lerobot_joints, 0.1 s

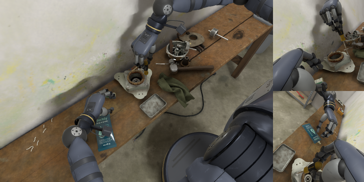R joints 84 20 -87 88 102 -58 -27, 495 65 200, -4 -1 -100, -2 100 -1, 16, tips 15 31 125, 24 61 125, 7 62 126, -10 42 59, -22 41 53. L joints 5 58 -12 99 119 -49 -51, 483 264 126, 8 -56 -82, -66 58 -47, 31, tips 15 -23 124, 24 -70 125, 7 -70 126, -10 -41 66, -22 -39 59. Torso joints 627. Base. Camera 137 405 783, 41 -33 -85, -66 -75 -3
{"right_j1.pos": 83.7, "right_j2.pos": 19.7, "right_j3.pos": -86.9, "right_j4.pos": 88.1, "right_j5.pos": 101.5, "right_j6.pos": -58.4, "right_j7.pos": -26.9, "right_grip.pos": 16, "right_thumb_x.pos": 14.8, "right_thumb_y.pos": 31.0, "right_thumb_z.pos": 124.9, "right_index_x.pos": 23.7, "right_index_y.pos": 61.4, "right_index_z.pos": 125.5, "right_middle_x.pos": 6.8, "right_middle_y.pos": 61.9, "right_middle_z.pos": 126.1, "right_ring_x.pos": -9.7, "right_ring_y.pos": 42.2, "right_ring_z.pos": 58.9, "right_little_x.pos": -21.8, "right_little_y.pos": 40.8, "right_little_z.pos": 53.5, "left_j1.pos": 4.6, "left_j2.pos": 57.9, "left_j3.pos": -12.5, "left_j4.pos": 98.9, "left_j5.pos": 118.7, "left_j6.pos": -49.0, "left_j7.pos": -50.6, "left_grip.pos": 33, "left_thumb_x.pos": 15.2, "left_thumb_y.pos": -23.5, "left_thumb_z.pos": 124.3, "left_index_x.pos": 24.1, "left_index_y.pos": -69.7, "left_index_z.pos": 125.0, "left_middle_x.pos": 6.8, "left_middle_y.pos": -70.1, "left_middle_z.pos": 125.9, "left_ring_x.pos": -10.3, "left_ring_y.pos": -40.5, "left_ring_z.pos": 66.3, "left_little_x.pos": -21.7, "left_little_y.pos": -39.3, "left_little_z.pos": 59.4, "t1.pos": 626.6, "forward.pos": 0.0, "left.pos": 0.0, "turn_left.pos": 0.0}

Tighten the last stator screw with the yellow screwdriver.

{"right_j1.pos": 83.7, "right_j2.pos": 19.8, "right_j3.pos": -86.9, "right_j4.pos": 88.1, "right_j5.pos": 101.6, "right_j6.pos": -58.5, "right_j7.pos": -27.0, "right_grip.pos": 0, "right_thumb_x.pos": 15.2, "right_thumb_y.pos": 36.1, "right_thumb_z.pos": 123.6, "right_index_x.pos": 23.4, "right_index_y.pos": 58.2, "right_index_z.pos": 124.5, "right_middle_x.pos": 6.8, "right_middle_y.pos": 59.7, "right_middle_z.pos": 125.3, "right_ring_x.pos": -9.8, "right_ring_y.pos": 42.3, "right_ring_z.pos": 58.1, "right_little_x.pos": -21.5, "right_little_y.pos": 40.8, "right_little_z.pos": 53.6, "left_j1.pos": 4.6, "left_j2.pos": 57.8, "left_j3.pos": -12.5, "left_j4.pos": 98.9, "left_j5.pos": 118.7, "left_j6.pos": -49.0, "left_j7.pos": -50.7, "left_grip.pos": 33, "left_thumb_x.pos": 14.5, "left_thumb_y.pos": -23.5, "left_thumb_z.pos": 124.3, "left_index_x.pos": 24.1, "left_index_y.pos": -69.7, "left_index_z.pos": 125.0, "left_middle_x.pos": 6.8, "left_middle_y.pos": -70.2, "left_middle_z.pos": 125.9, "left_ring_x.pos": -10.4, "left_ring_y.pos": -40.5, "left_ring_z.pos": 65.9, "left_little_x.pos": -21.4, "left_little_y.pos": -39.3, "left_little_z.pos": 59.1, "t1.pos": 626.6, "forward.pos": 0.0, "left.pos": 0.1, "turn_left.pos": 0.0}
